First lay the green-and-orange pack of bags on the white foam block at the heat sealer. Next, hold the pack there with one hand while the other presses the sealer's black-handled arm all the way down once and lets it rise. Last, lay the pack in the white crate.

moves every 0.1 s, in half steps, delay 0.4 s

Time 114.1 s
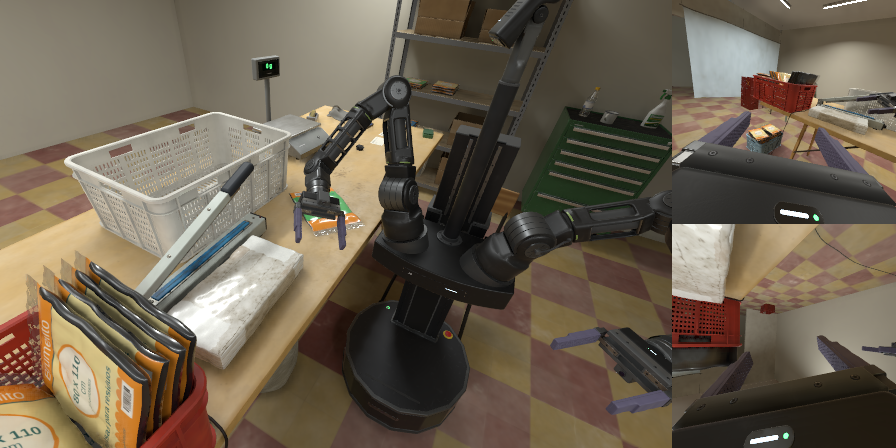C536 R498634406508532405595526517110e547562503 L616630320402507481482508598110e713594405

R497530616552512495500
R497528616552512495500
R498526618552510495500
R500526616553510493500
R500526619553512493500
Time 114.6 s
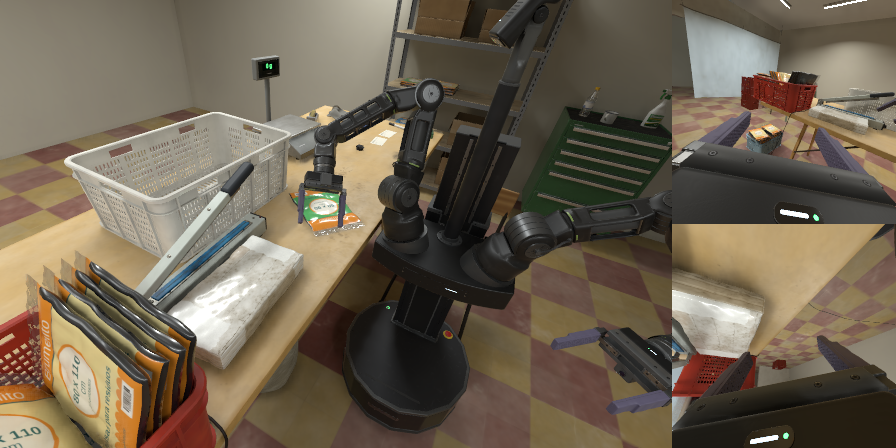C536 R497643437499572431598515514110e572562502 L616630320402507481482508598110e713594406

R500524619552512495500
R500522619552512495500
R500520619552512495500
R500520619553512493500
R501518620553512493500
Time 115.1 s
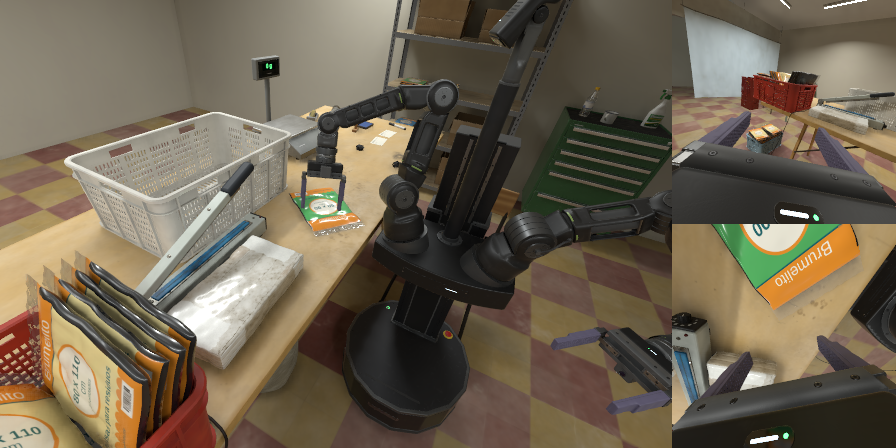C536 R497650469497596472600505507110e579559490 L616630320402507481482508598110e713594406

R501518620552512495500
R501516618554512496500
R500510585540508497500
R500504537517502499500
hold
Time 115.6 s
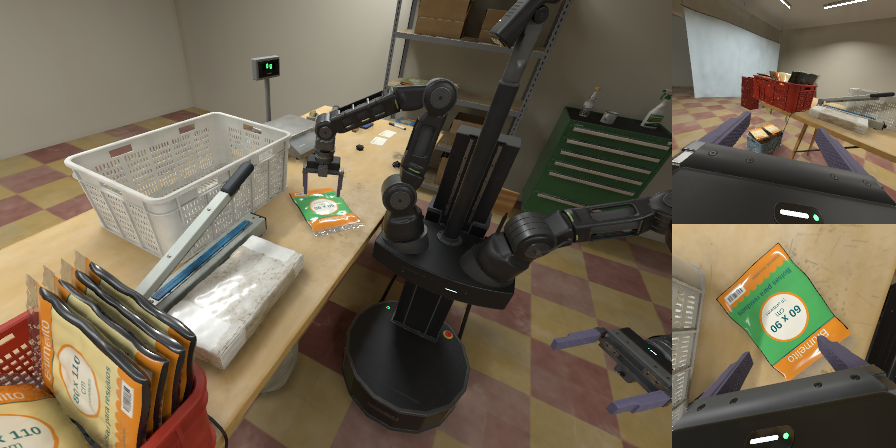C536 R497655502501598521600500496110e574556479 L616630320402507481482508598110e713594406

hold
R502508501
R506538505
R512568510501502498500
R514582512
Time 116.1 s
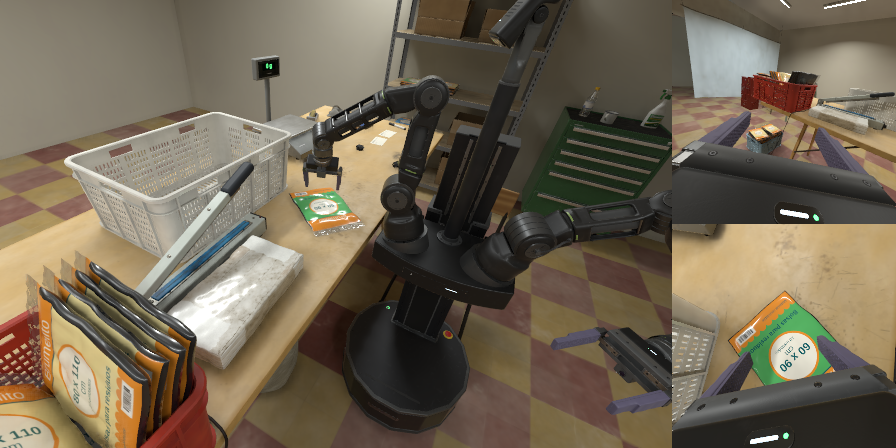C536 R497656517503591542600500492110e567554474 L616630320402507481482508598110e713594406

R512580510
R509566505
R504548501
R502526501
hold
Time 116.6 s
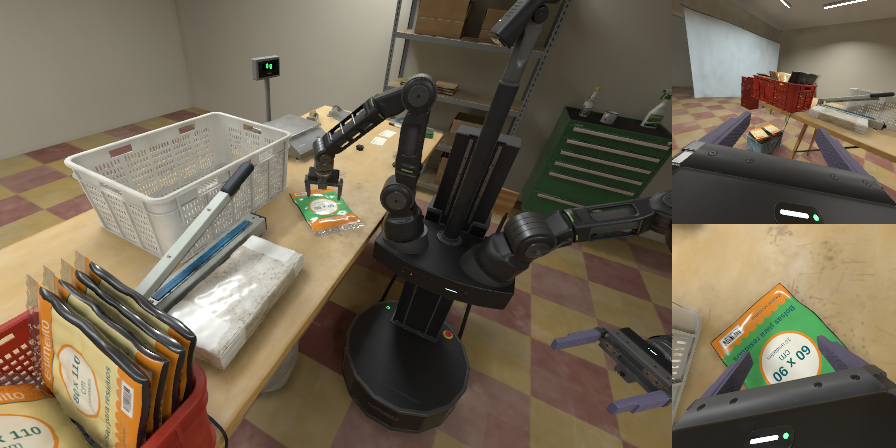C536 R499671519504591542600499491110e559554475 L616630320402507481482508598110e713594406

hold
R503508500498500499500
hold
hold
hold
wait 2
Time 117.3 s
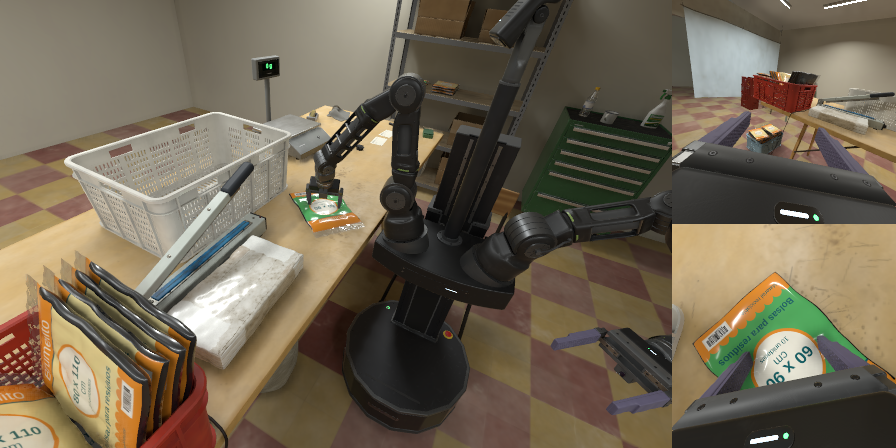C536 R500679519504590542600500490110e551554477 L617630320402507481482508598110e713594406

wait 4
R502508501498500499490
R502506501498500499490
R502506501500500500490
hold
hold
R502506501498500499490
R502506501498500499490
R500508500500500500490
R500508500500500500490
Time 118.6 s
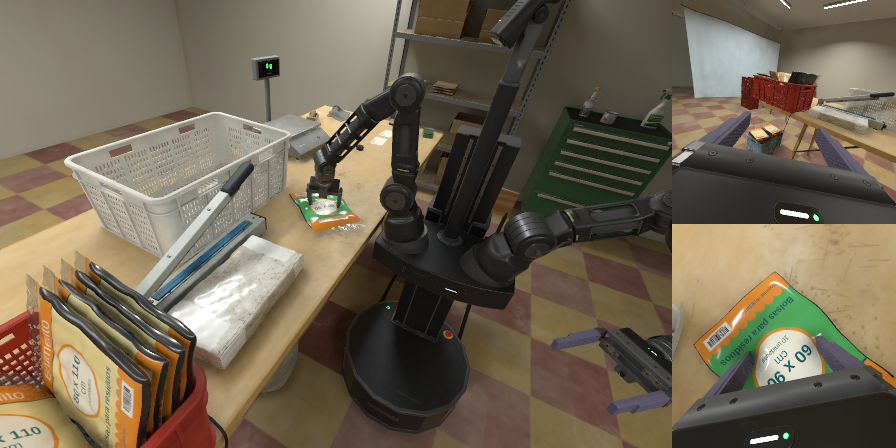C536 R500679519504590542600500490101e551554477 L617630320402507481482508598110e713594406

R500508500500500500490
R499508502500500500490
R500508503498498499490
R502506501498498499490
R503506500498500499490
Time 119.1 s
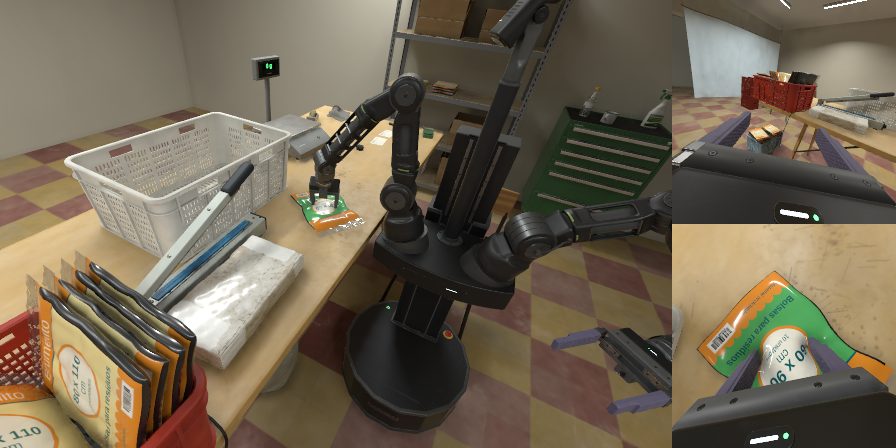C536 R500679519504590542600500490082e551554477 L617630320402507481482508598110e713594406

R502508501498500499490
R499508502500500500490
R499506502500500500490
R499506502498500499490
R500506500498500499490
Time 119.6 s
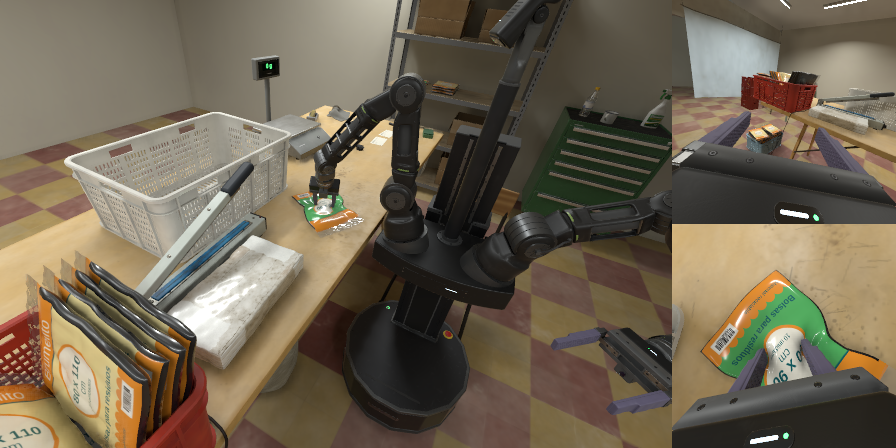C536 R500679519504591542600500491057e551554477 L617630320402507481482508598110e713594406

R500506500500500500490
R500506500500500500490
R503508500498500499490
R502508501498500499490
R502508501500500500490
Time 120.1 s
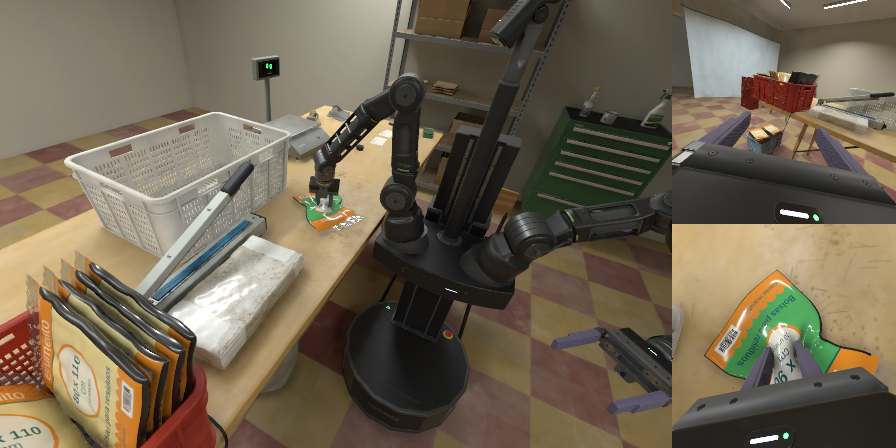C536 R500679520504591542600500491038e551554477 L617630320402507481482508598110e713594406

R499506502500502500490
R499506502498500499493
hold
R499508502500500500500
hold
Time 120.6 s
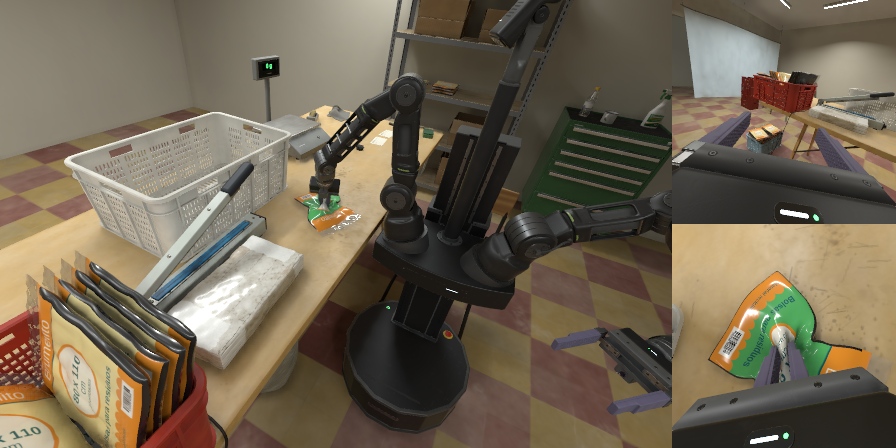C536 R500679519504590542600500491014e551554477 L617630320402507481482508598110e713594406

R499506502500500500497
hold
hold
R500506500498500499503
hold
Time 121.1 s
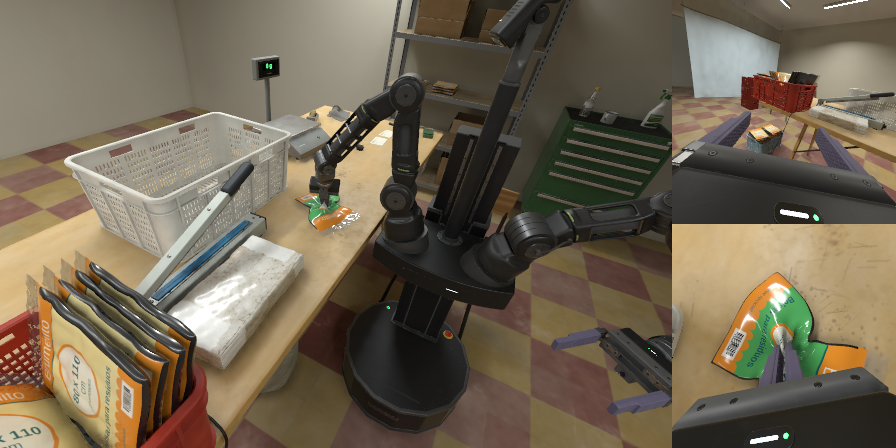C536 R500679519504590542600500490007e551554477 L617630320402507481482508598110e713594406

hold
R499500502
hold
hold
hold
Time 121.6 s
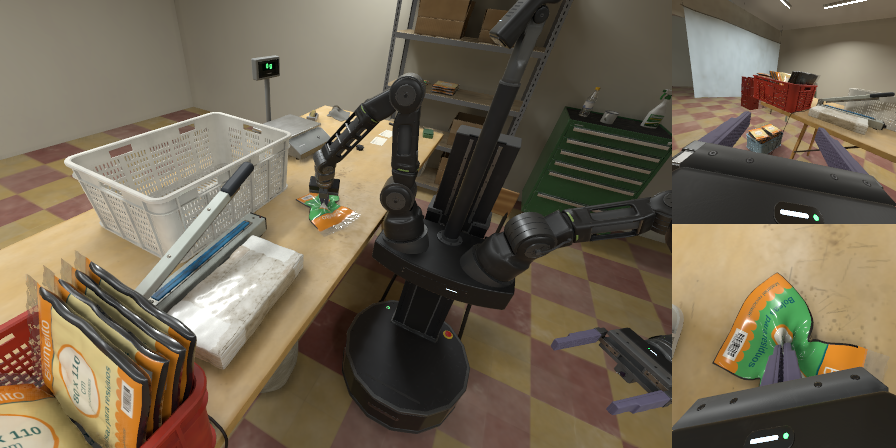C536 R500679519504591542600500490004e551554477 L617630320402507481482508598110e713594406

hold
R500482500
R500456497500498500500
R494426489502490501500
R487406481503482500500
R485396474503478500500
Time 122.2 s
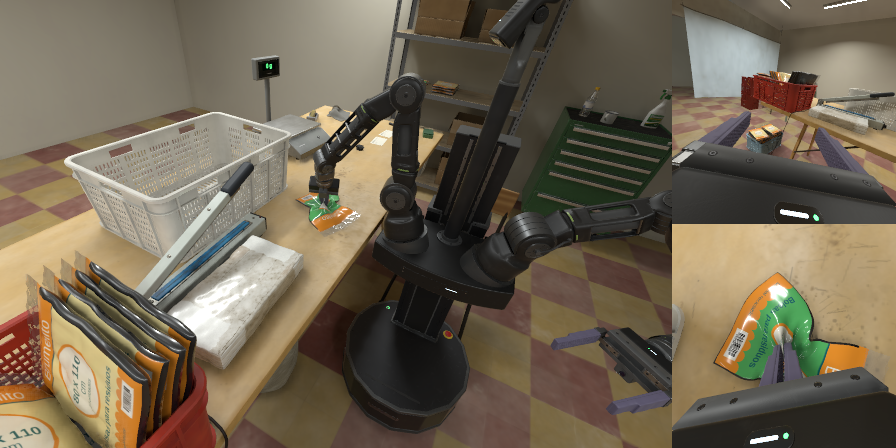C536 R500679519504591542600500490005e551554477 L616630320402507481482508598110e713594406

R485394471501476498500
R482400463503476497500
R475408452504474498500
R470424443503464500500
R466440436502456501500
